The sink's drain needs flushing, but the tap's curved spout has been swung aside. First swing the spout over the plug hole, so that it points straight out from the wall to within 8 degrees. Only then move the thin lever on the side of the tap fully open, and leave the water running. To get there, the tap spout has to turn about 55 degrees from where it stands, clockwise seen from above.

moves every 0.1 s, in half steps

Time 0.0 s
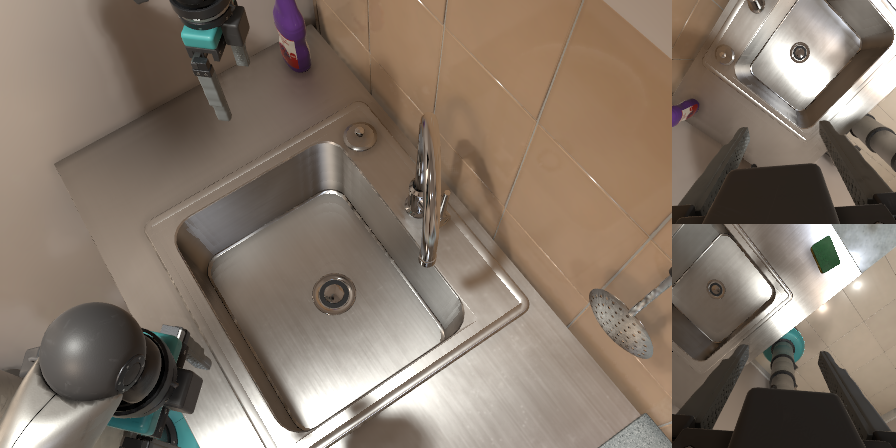C565 R448665276501600500477500403080e410619222 L453674382499600500477500403080e388616400

hold
R500504500 L500504500
R500512500e500512500 L500512500e500512500
R500526500e500526500 L500526500e500526500
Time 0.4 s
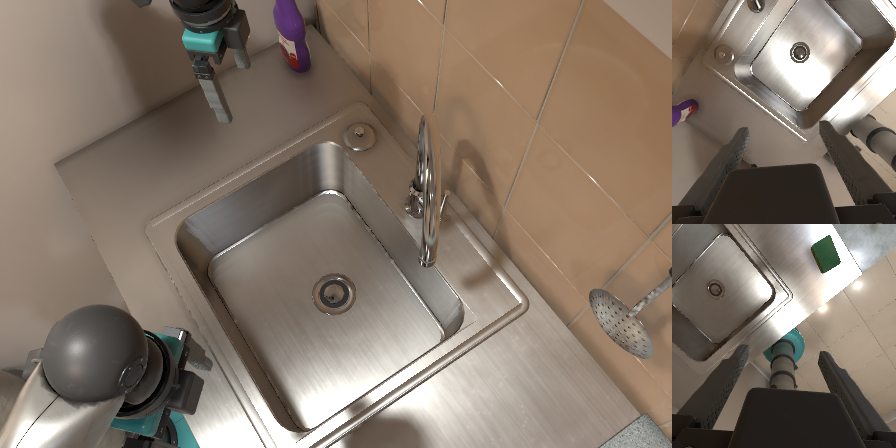C565 R448667276501600500477500403080e410621222 L453676382499600500477500403080e388617400

R500538500e500538500 L500536500e500536500
R500546500e501544498 L500546500e500544500
R500552500e501546498 L500552500e500548503
R500544500e500540500 L500544500e500542500
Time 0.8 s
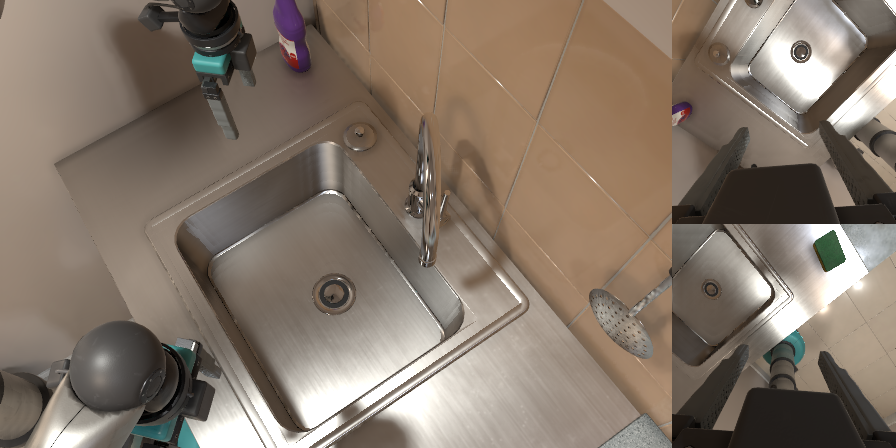C565 R448678276501600500477500403080e410630221 L453686382499600500477500403080e388627400

R500540500e500540500 L500540500e500540500
R500536500e500540500 L500538500e500540500
R500538500e500538500 L500538500e500538500
R500536500e500536500 L500536500e500536500
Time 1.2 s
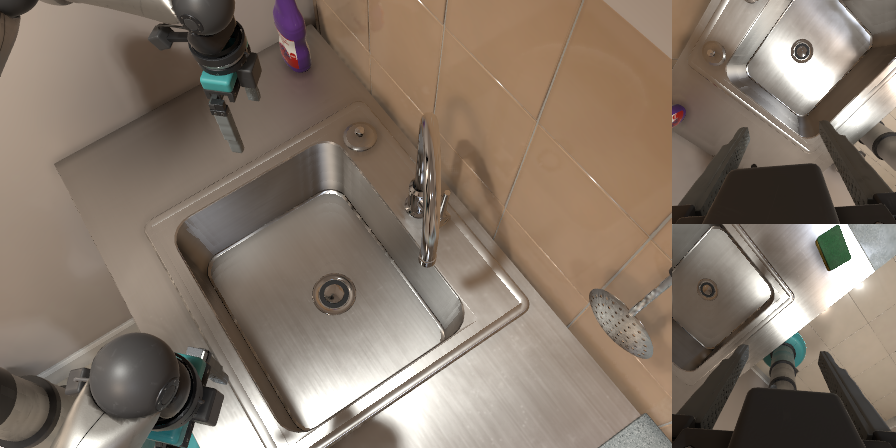C565 R448686276501600500477500403080e410639221 L453695382499600500477500403080e388636400

R500534500e500536500 L500534500e500536500
R500536500e500536500 L500536500e500536500
R500536500e500536500 L500536500e500536500
R500536500e500536500 L500536500e500536500
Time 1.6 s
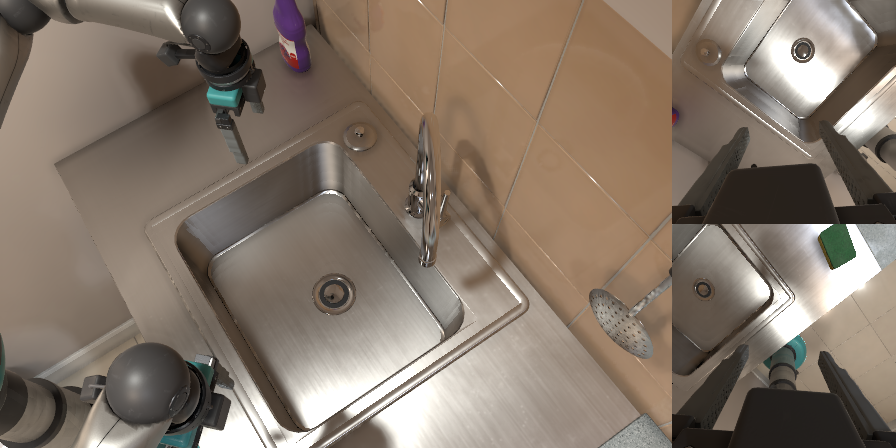C565 R448694276501600500477500403080e410647221 L453703382499600500477500403080e388644400

R500536500e500536500 L500536500e500536500
R500536500e500536500 L500536500e500536500
R500536500e500536500 L500536500e500536500
R500534500e500536500 L500534500e500536500
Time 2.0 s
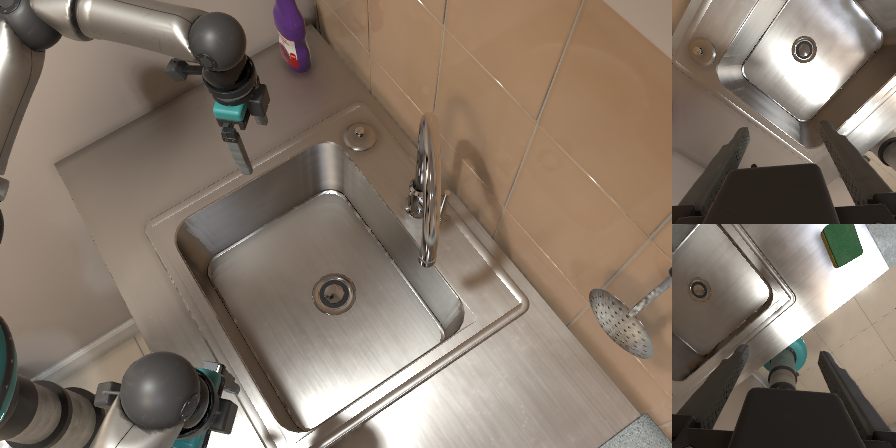C565 R448702276501600500477500403080e410655221 L453711382499600500477500403080e388652400

R500528500e499532502 L500528500e500532497
R500516500e499522502 L500516500e500522497
hold
hold
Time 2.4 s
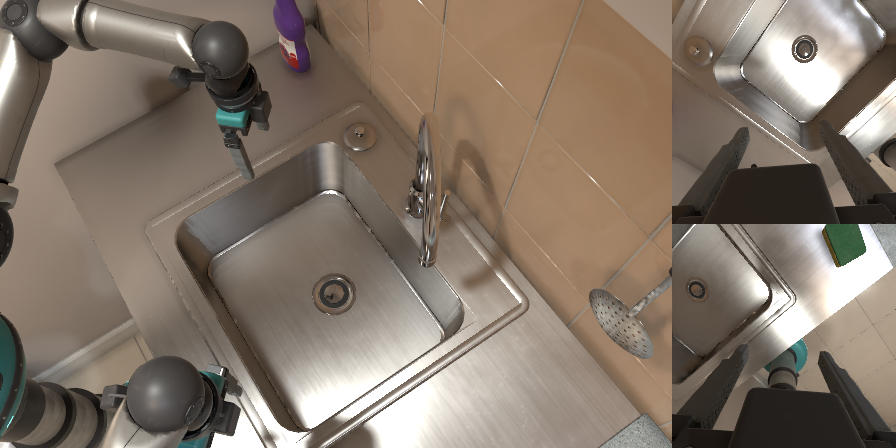C565 R448705276501600500477500403080e410660222 L453713382499600500477500403080e388657400

hold
hold
hold
L503502500499498494480
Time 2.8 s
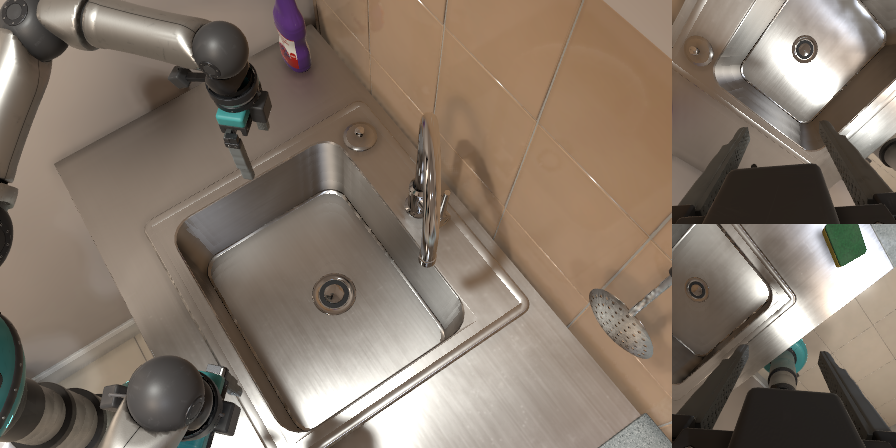C565 R448705276501600500477500403080e410659222 L453714382500600500478500403080e388656400

L506502499499494489500
L509500495496490482500
L515500491496488476500e476542517
L521500483494488472500e473520512
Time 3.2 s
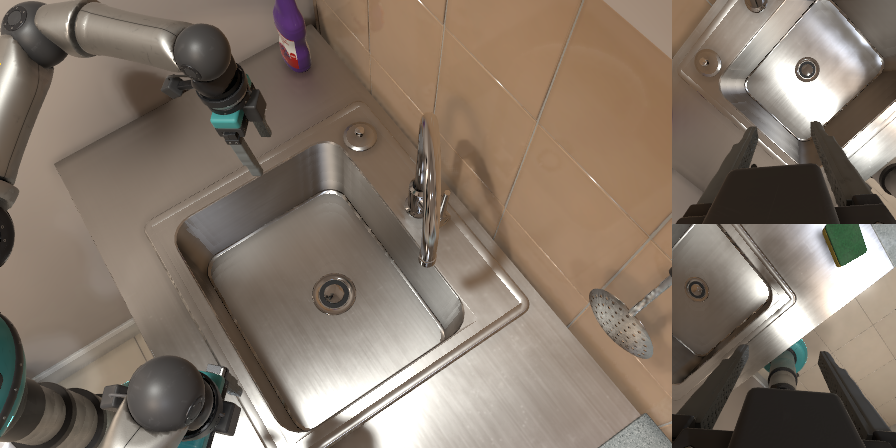C565 R448705276501600500477500403080e410660222 L456714380515599498485500401060e384664403

L525500479495486471500
L527498475496486469500
L528498471498486468500
L532496466498486468500
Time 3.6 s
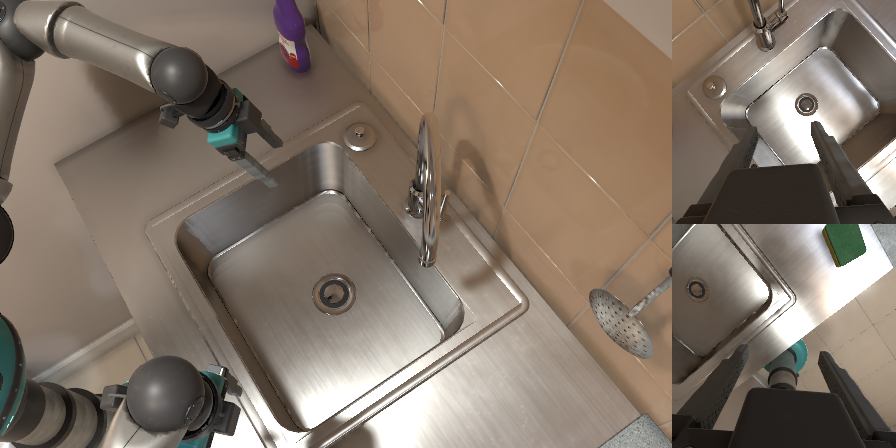C565 R448705276501600500477500403080e410660222 L462713374538592499496500400060e378661404

L534496460499486469500
L536494457499486469500
L539494454499488469500
L541494448500488467500
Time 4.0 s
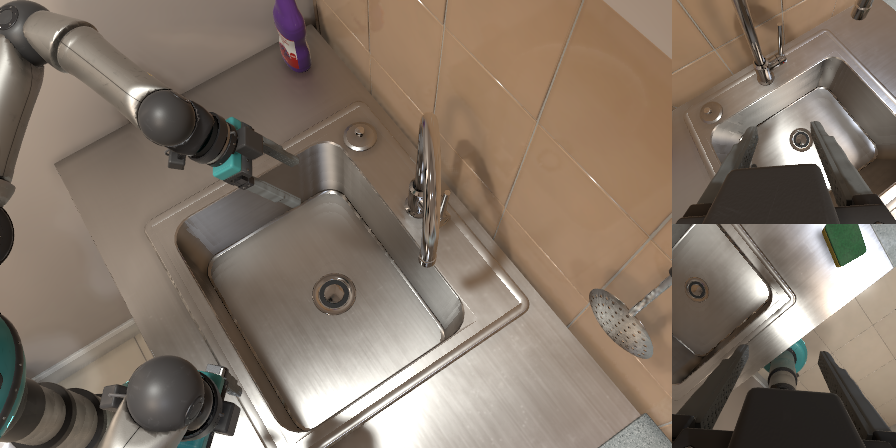C565 R448705276501600500477500403080e410660222 L470712364559581504506501400060e380664404

L542494447502488468500
L546494447503488467500e573630478
L549494447503486467500e574634461
L550490443504486465500
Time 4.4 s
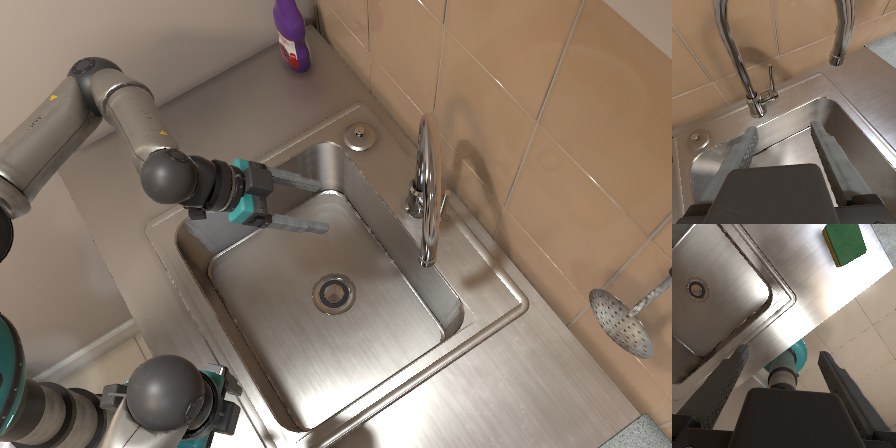C565 R448705276501600500477500403080e410659222 L480711352576564512515500401060e395689399

L550492440506488467500
L554490438506488467500
L557492440506488467500
L559494445508490468500
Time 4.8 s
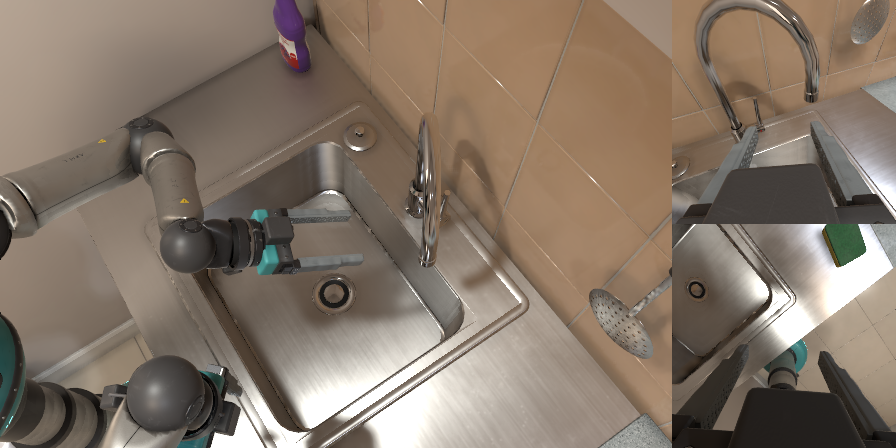C565 R448705276501600500477500403080e410659222 L492709339588543521524500403060e410707384

L558494452508492468500
L554494464508494471500
L549496477507496475500
L537500491506498482500
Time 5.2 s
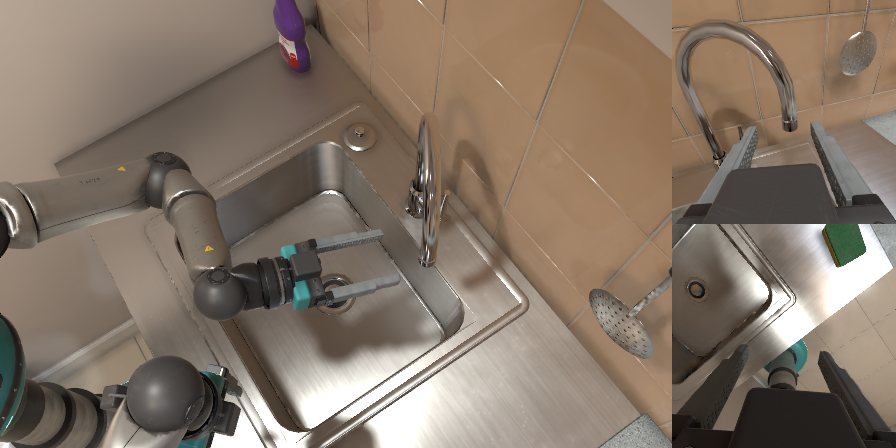C565 R448705276501600500477500403080e410659222 L504708331593523527528500404060e416714372

L526502500504500488500
hold
hold
L500500500
hold
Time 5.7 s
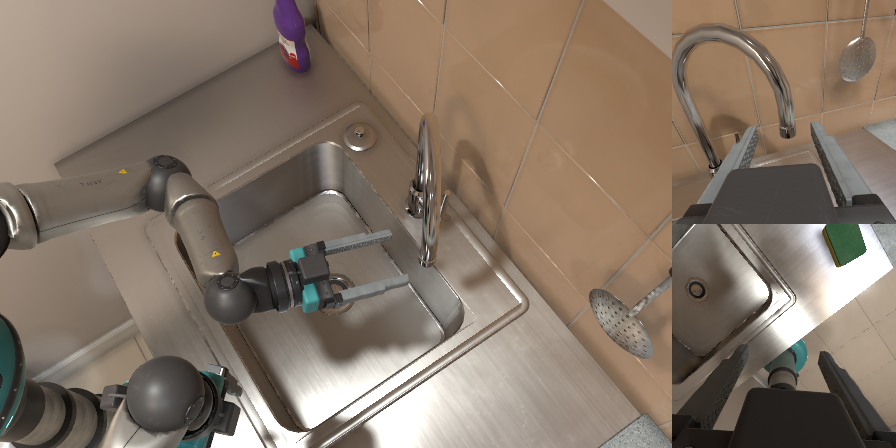C565 R448705276501600500477500403080e410659222 L506709331594519527528500404060e416715371

L504500501500500500490
L513502503e504492501
L526504505
L541506509
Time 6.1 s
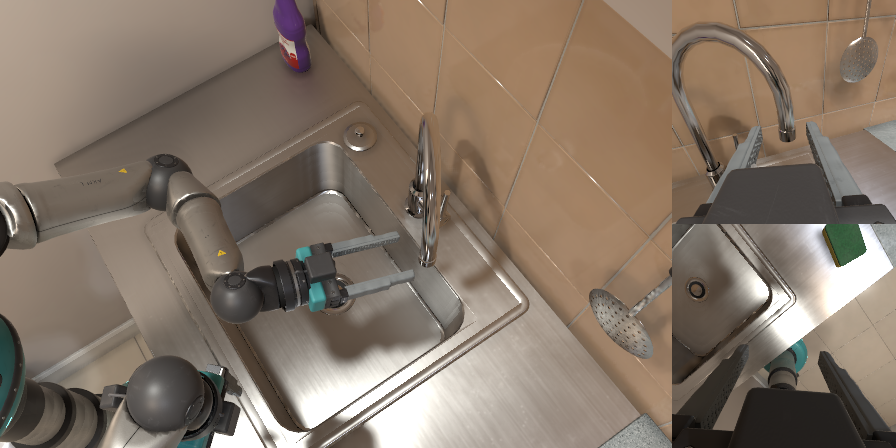C565 R448705276501600500477500403080e410659222 L508709332594519527528500404050e417714370

L551508510
L553510511
L547510511500500500468
L535506510
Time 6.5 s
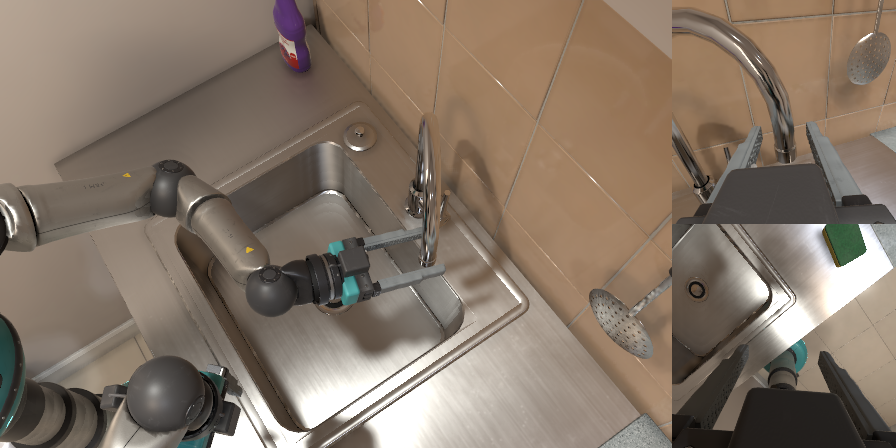C565 R448705276501600500477500403080e410659222 L519711334594519528528500404050e419713367

L525506507
L513502503
hold
hold
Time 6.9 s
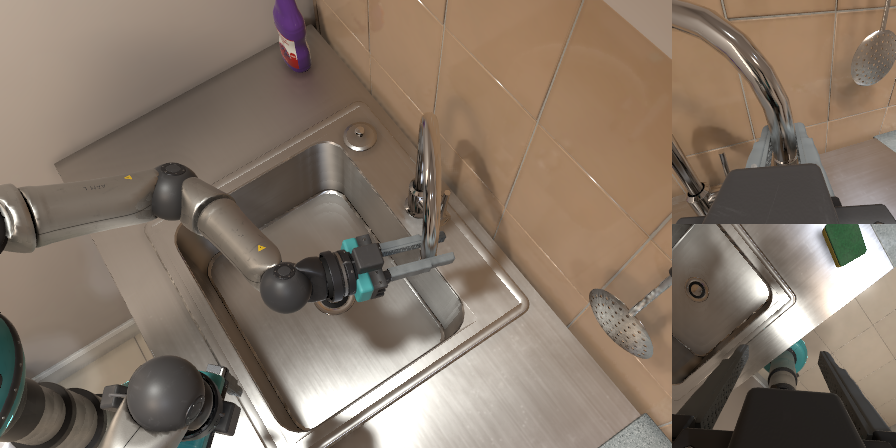C565 R448705276501600500477500403080e410659222 L524712336594519528528501404023e420713366

hold
L500500500500500500494
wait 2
L482500501
L463498504
L446500511e477502535
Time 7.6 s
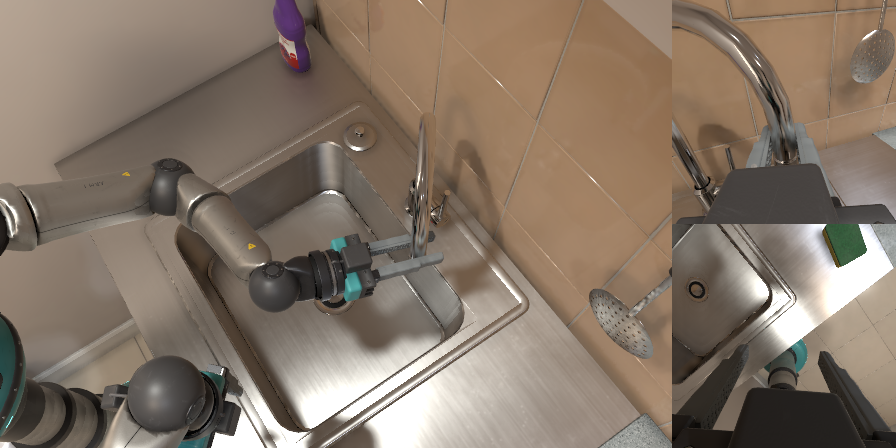C565 R448705276501600500477500403080e410659222 L519712336594519527528501404023e418714368

L434500516498498499500e473498545
L432500525
L434500529500496500500
L438500537
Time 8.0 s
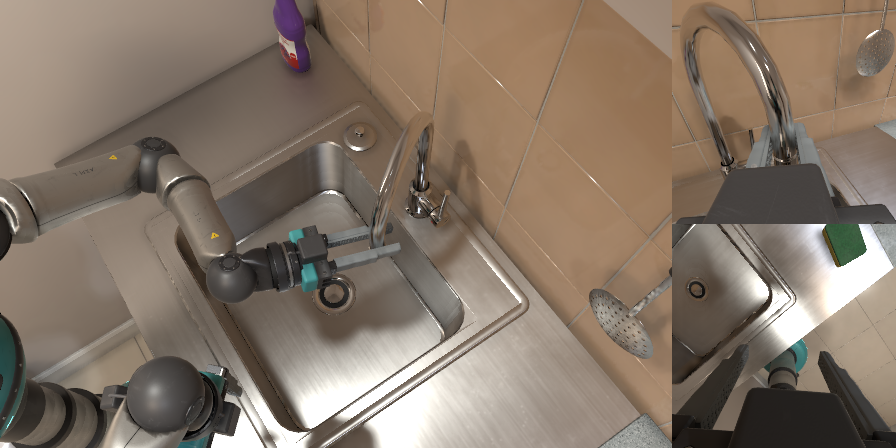C565 R448705276501600500477500403080e410660222 L504712341594519528529500404023e411713378

L441500543
L443500550
L449500552500496500500
L458500551
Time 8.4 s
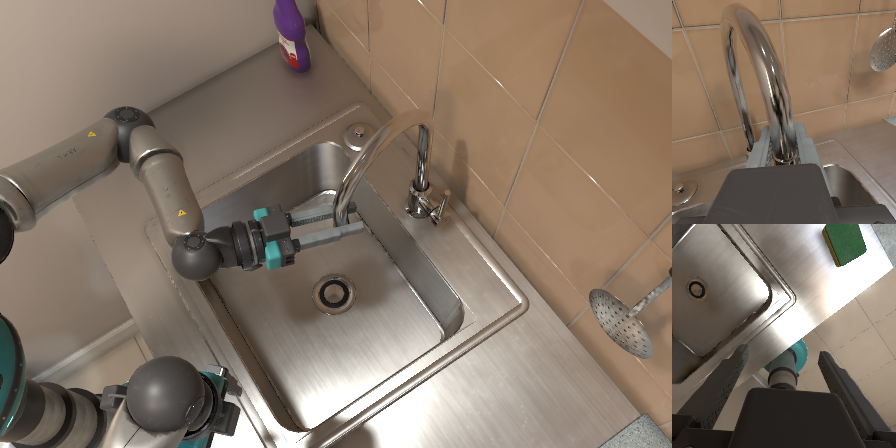C565 R448705276501600500477500403080e410660222 L491712351594519529529500404023e401708390

L466500547
L476500540500498500505e474452533
L485500529500498500540
L493500515500498500540
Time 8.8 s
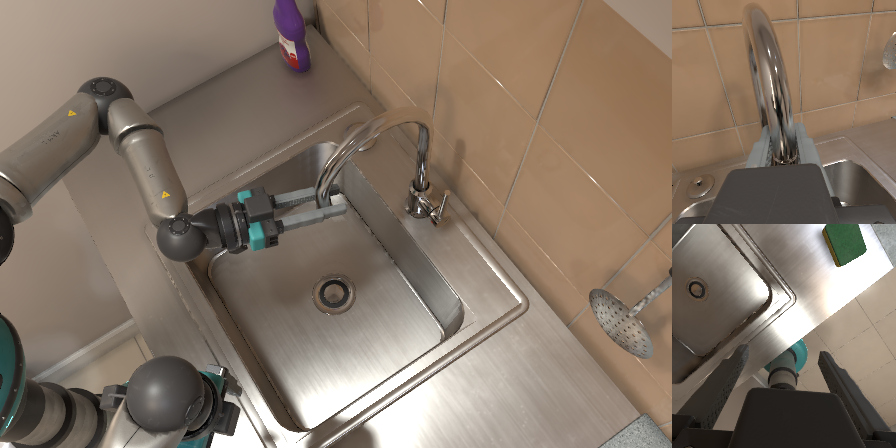C565 R448705276501600500477500403080e410660222 L486712358594519530530501405023e395699397

L499500507500498500540
L500500503499498502540
hold
hold
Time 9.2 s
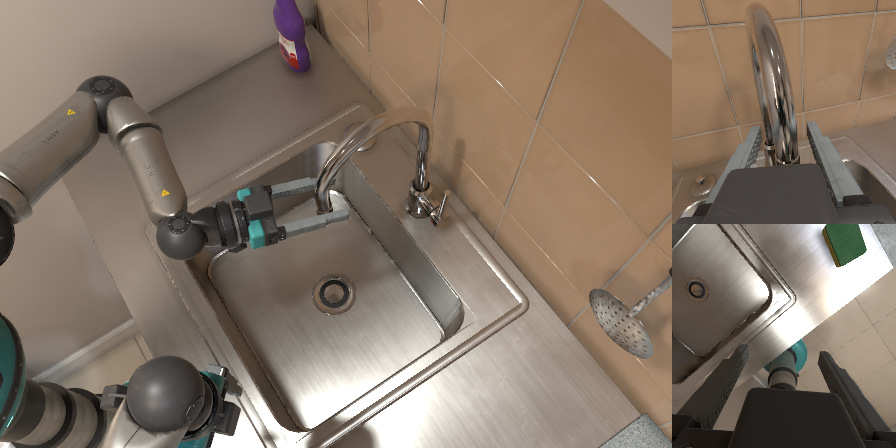C565 R448705276501600500477500403080e410660222 L486712358593520530531500405056e395698398

hold
hold
hold
hold
L503518502500496500500
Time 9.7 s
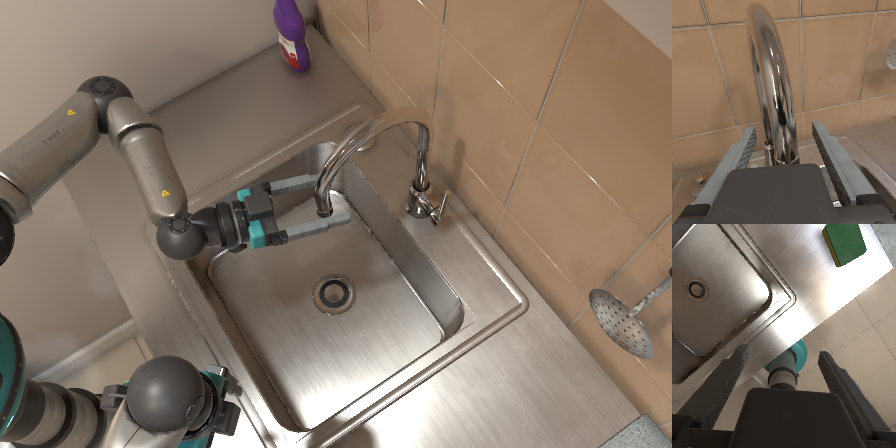C565 R448705276501600500477500403080e410660222 L486712358593520531531500405064e395698398

L506536505499490502500
L511558506499482504500
L518572504499474504500
L531576499499468504500
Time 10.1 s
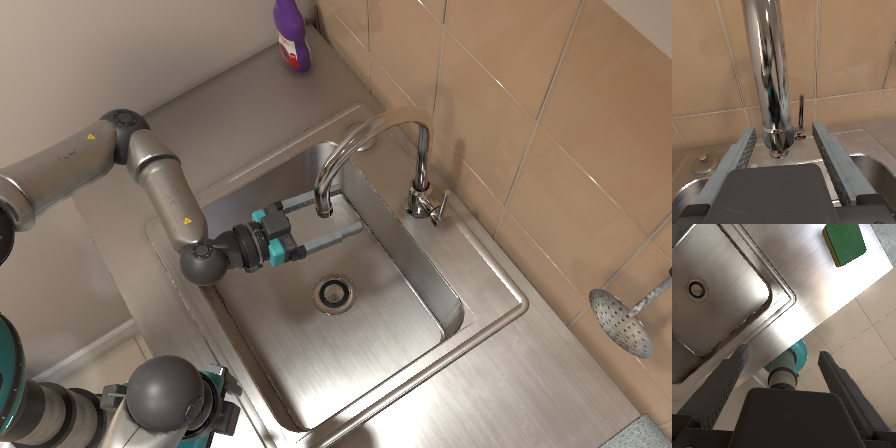C565 R448705276501600500477500403080e410660222 L489726359587522545546501411064e399710390

L545570497499466507476
L561554497501468508500
L575534498501472508500
L583514502500476510500e566498412
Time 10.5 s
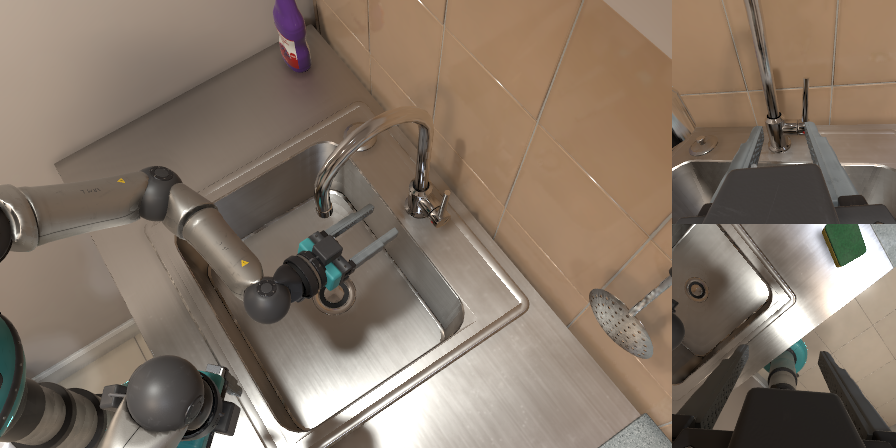C565 R448705276501600500477500403080e410660222 L504736359572526564565505424042e410722370

L586498507498480509500e567478418
L578492511499484507500e560470427
L567492512499488507500
L550492511501492506500
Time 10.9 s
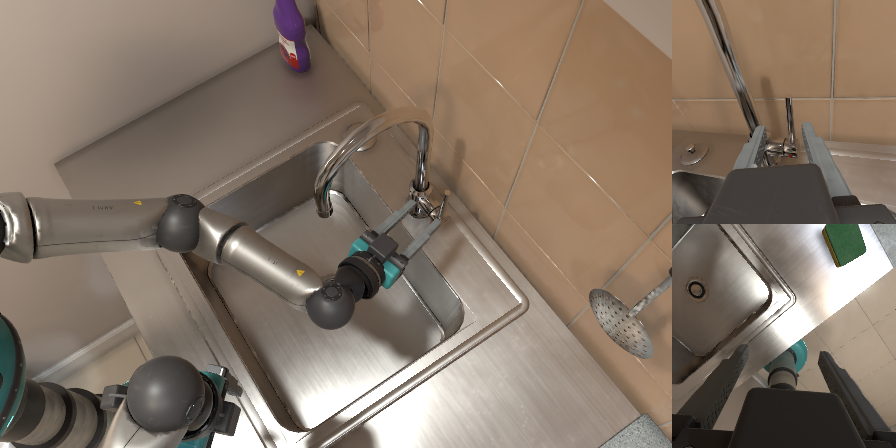C565 R448705276501600500477500403080e410660222 L519735361563530572573509432040e424716353

L534494509499496504500
L518498506499498502500
hold
hold
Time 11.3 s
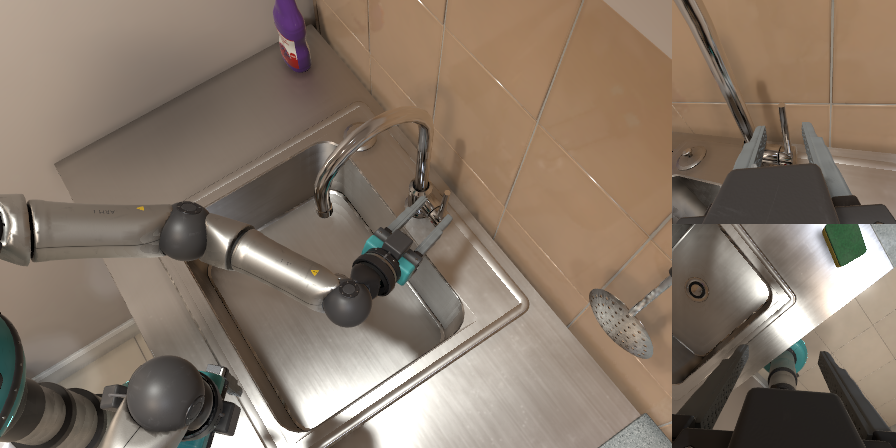C565 R448705276501600500477500403080e410660222 L523734362561531573575510434040e427713349

hold
L509504512500500500490
L518510522
L526514531
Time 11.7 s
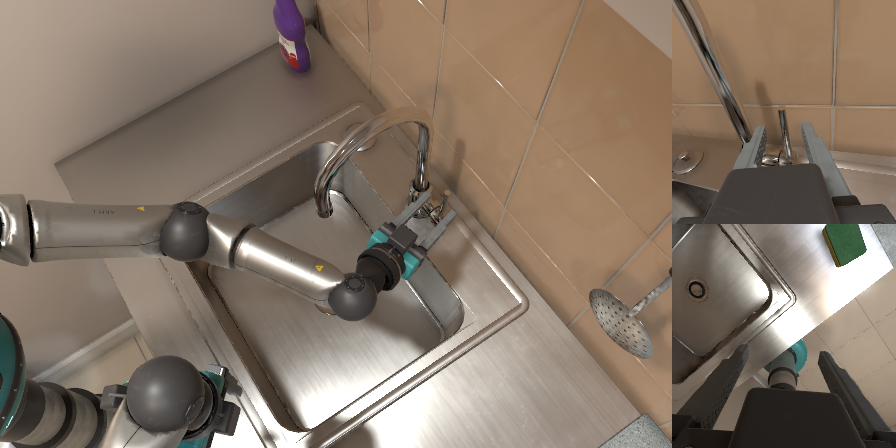C565 R448705276501600500477500403080e410660222 L525735365561531573575510434040e427712348

L530514536
L526512531
L520508520
L510504510
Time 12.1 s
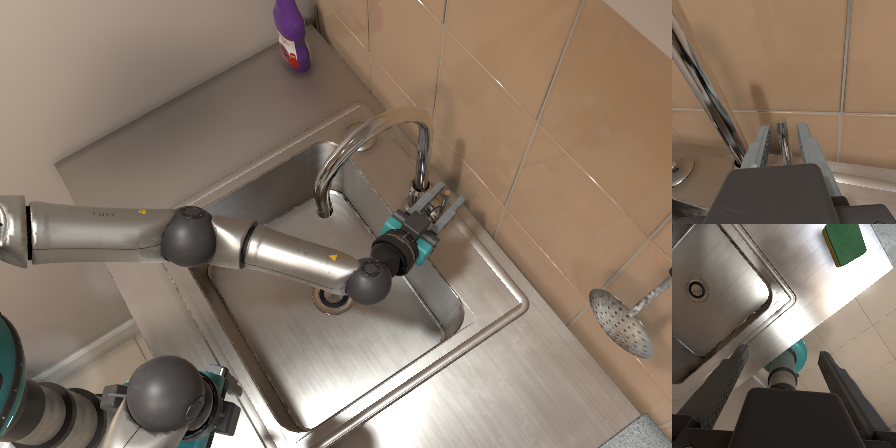C565 R448705276501600500477500403080e410660222 L531738372560530574575510434030e430709344

hold
hold
L500502500500500500478
hold
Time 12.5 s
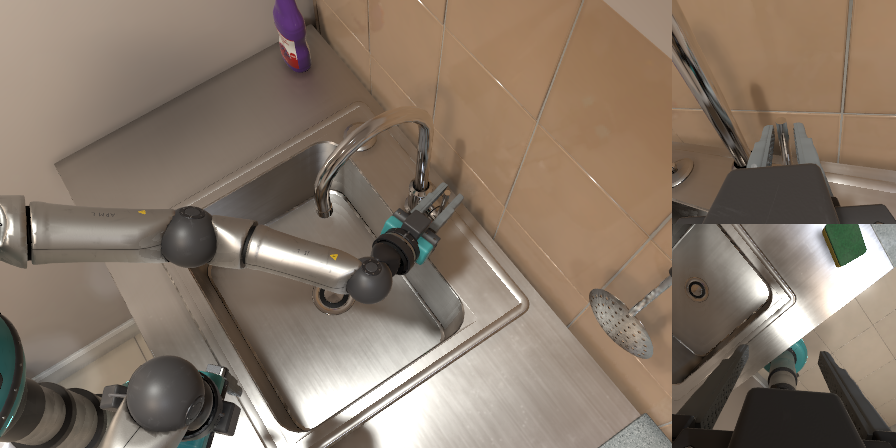C565 R448705276501600500477500403080e410660222 L531738372561530574575510434017e430709344

hold
hold
hold
L498500499499500502496
hold
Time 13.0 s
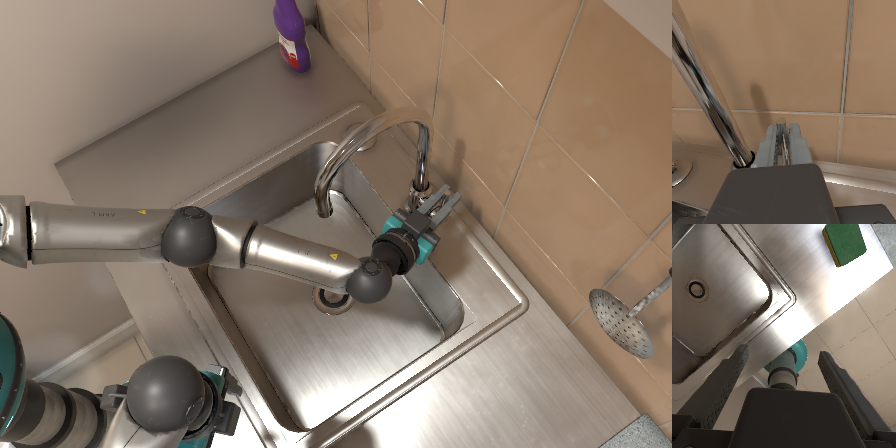C565 R448705276501600500477500403080e410660222 L531738372561531573575509434012e430709344

L498498499502500501500
hold
hold
L489500494500500497500
L480500487495498493500
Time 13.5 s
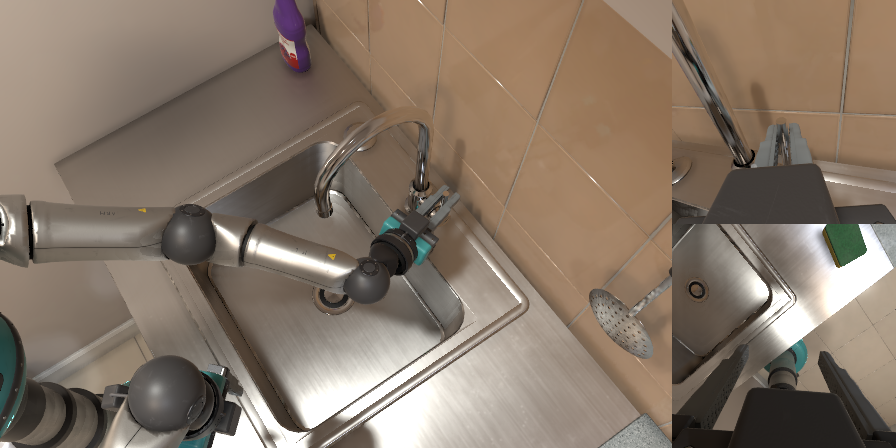C565 R449705276501600500477500403080e410660222 L531738371561530573575508434012e429710345

L472504483492496491500
L471506482492494491500
L470510484490494490500
L470514484489494489500
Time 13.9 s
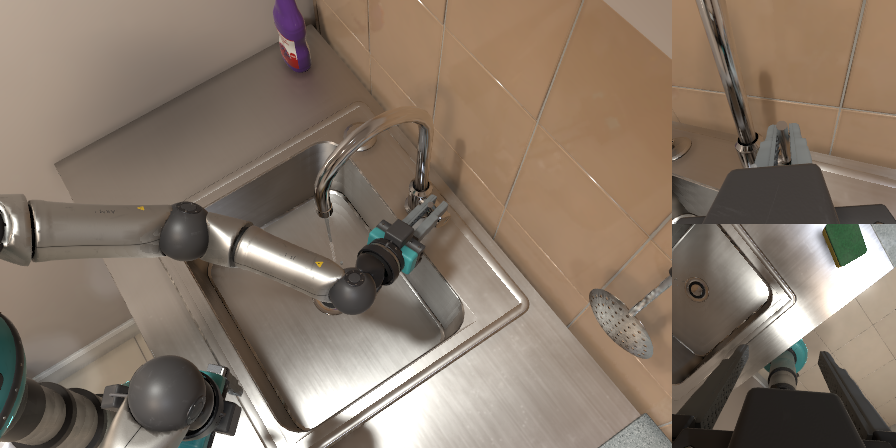C565 R449705276500600500477500403080e410660222 L525740367561530573577495437012e426714349

L471516485487492487500
L473518486486492486505
L479518488486492486504
L483516492489494489500
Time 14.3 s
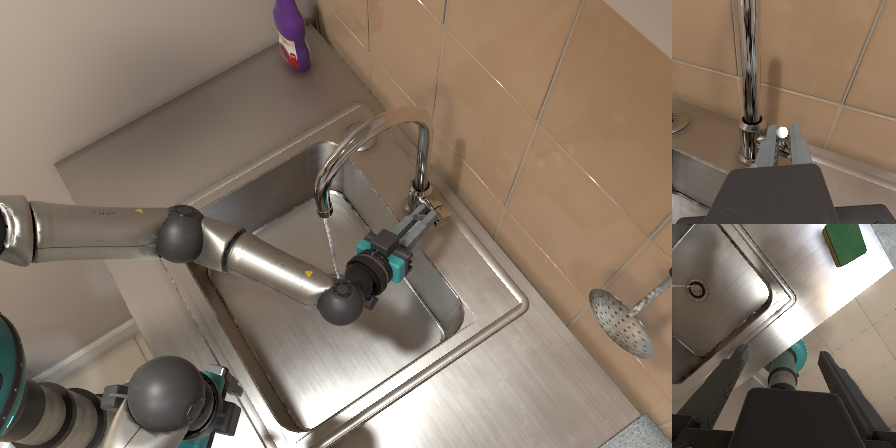C565 R448705276501600500477500403080e410660222 L521742365561530573579482441012e423719350

L487514494489494491500
L490514497491496493500
L491510498
L493510499496498499500
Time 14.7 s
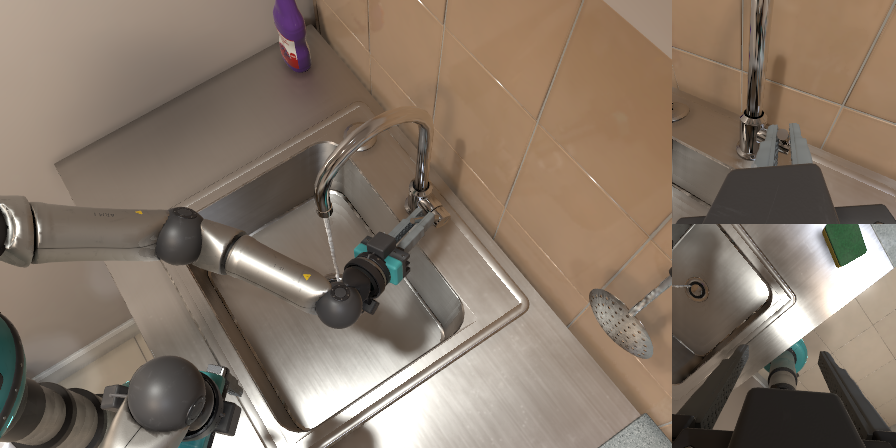C565 R449705276501600500477500403080e410660222 L520743364561530573579475445012e423720350

hold
hold
L494508501500502503540
L494504498503504505540
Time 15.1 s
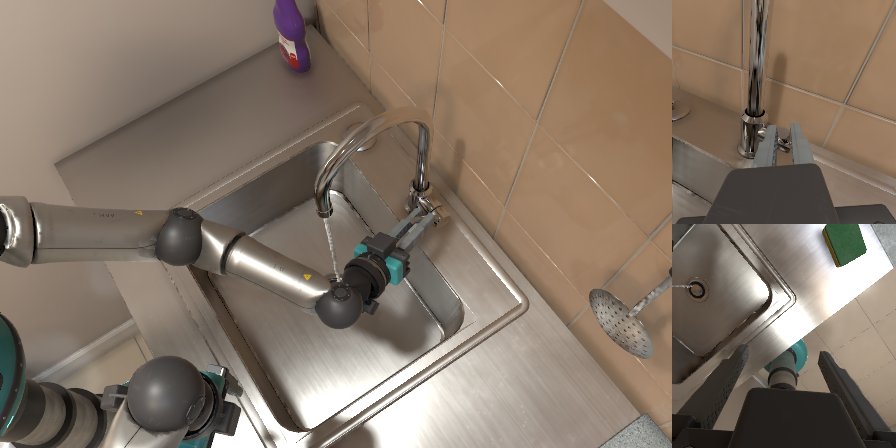C565 R449705276501600500477500403080e410660222 L520743364560531574580475445014e423720349

L491494493503506505540
L486480482503510502533
L479470468506518505500e485504539
L473460456509524507500e484500543
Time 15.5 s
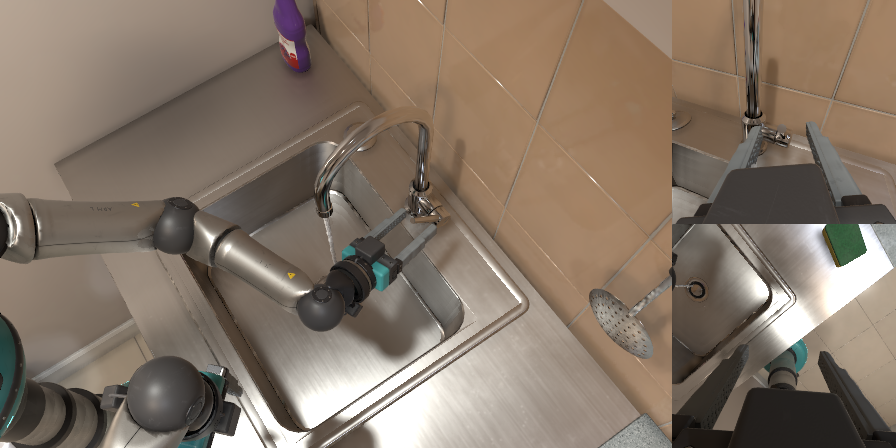C565 R448705276501600500477500403080e410660222 L516739359567530568574482435054e420721355

L474458449509526507500e484500536
L478460444511528509500e489498530
L483464444514530508500e493494525
L488468445512530507500
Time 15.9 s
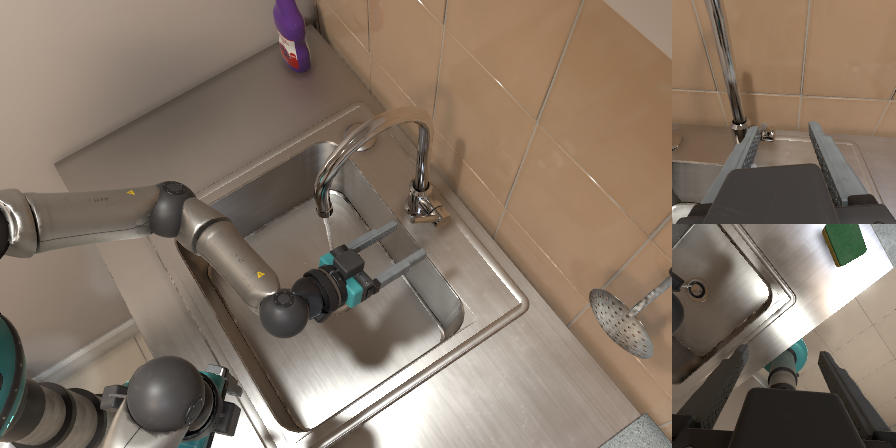C565 R448705276501600500477500403080e410660222 L511730346579529554558492419056e417720362

L493476451509526507500
L495482458509522507500
L499486469506516505500
L500490480503512502500
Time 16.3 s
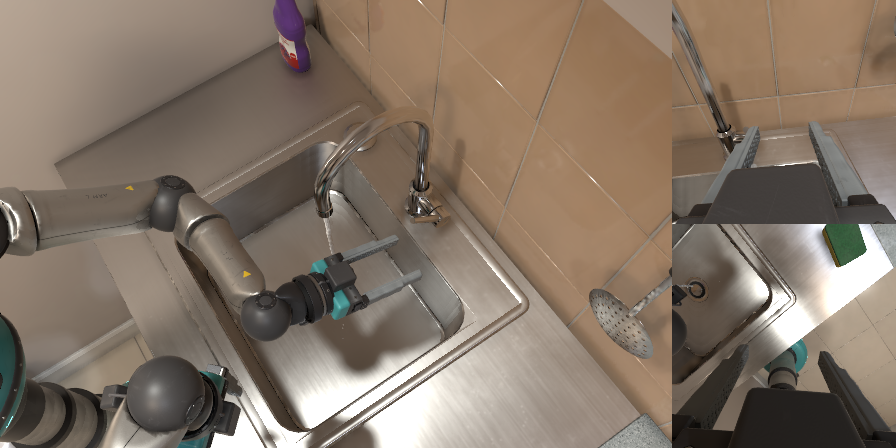C565 R448705276501600500477500403080e410660222 L510726338585531543546499411056e417719364

L500494490502506501500
L500498497
hold
hold
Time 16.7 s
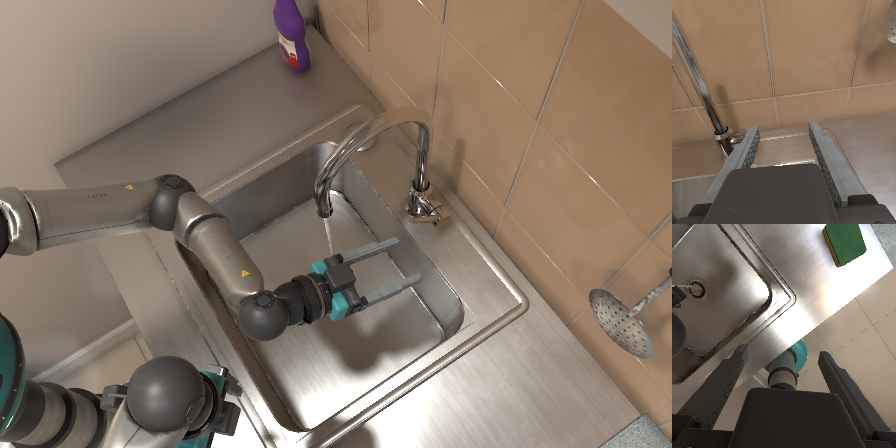C565 R448705276501600500477500403080e410660222 L510726337585531542544500410056e417719364

hold
hold
hold
hold
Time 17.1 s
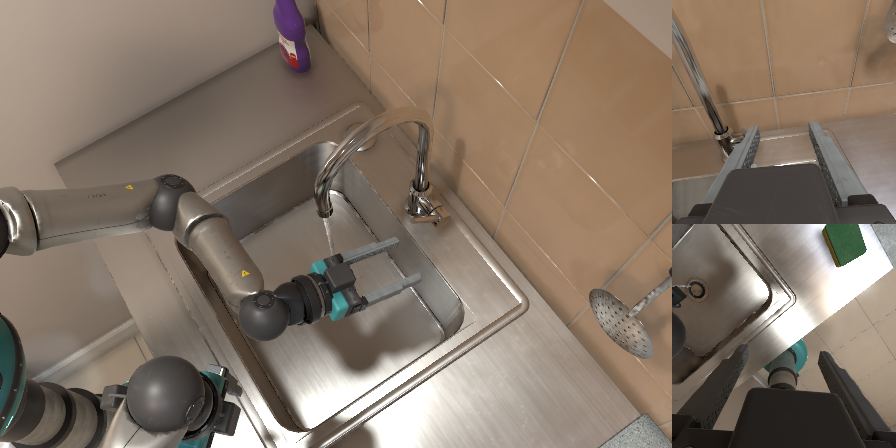C565 R448705276501600500477500403080e410660222 L510726337585531542544500410056e417719364

hold
hold
hold
hold
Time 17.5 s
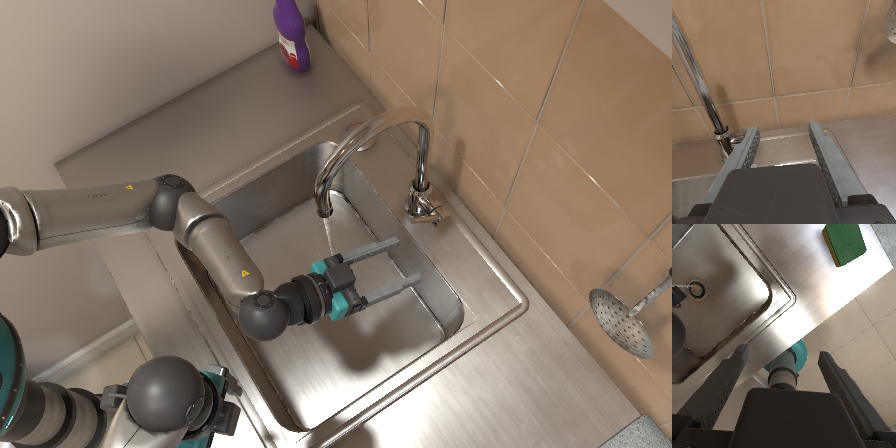C565 R448705276501600500477500403080e410660222 L510726337585531542544500410056e417719364

hold
hold
hold
hold
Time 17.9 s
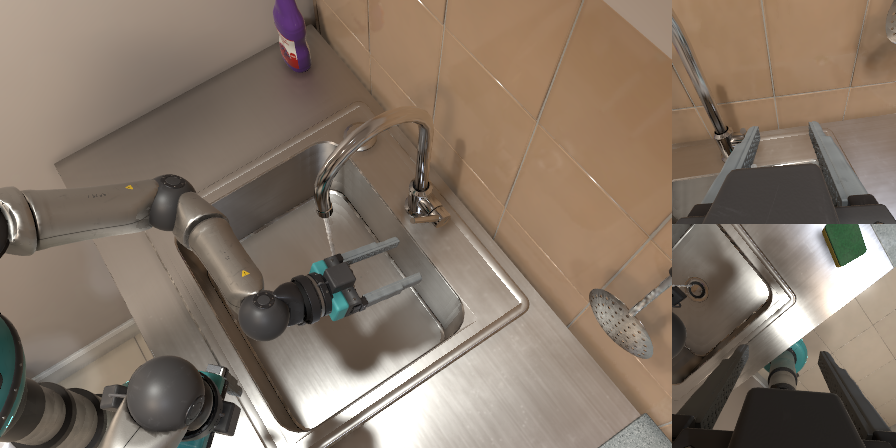C565 R448705276501600500477500403080e410660222 L510726337585531542544500410056e417719364

done
